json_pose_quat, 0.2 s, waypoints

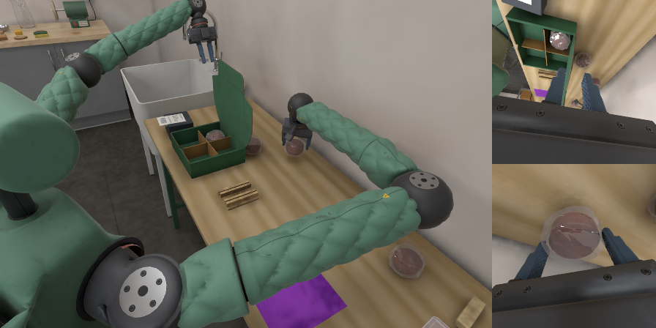R 866 -279 74, 31 4 -95, -15 99 0, 82. L 946 160 316, -25 -38 -89, 80 -60 3, 26. Base. Camera -87 -479 702, 73 32 -61, 42 -91 3
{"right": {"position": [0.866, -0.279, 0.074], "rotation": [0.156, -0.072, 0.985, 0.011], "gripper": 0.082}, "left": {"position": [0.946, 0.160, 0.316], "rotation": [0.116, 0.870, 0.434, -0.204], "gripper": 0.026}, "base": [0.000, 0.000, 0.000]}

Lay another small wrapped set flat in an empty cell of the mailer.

{"right": {"position": [0.742, -0.226, 0.104], "rotation": [0.155, -0.069, 0.986, 0.011], "gripper": 0.075}, "left": {"rotation": [0.117, 0.870, 0.433, -0.203]}}
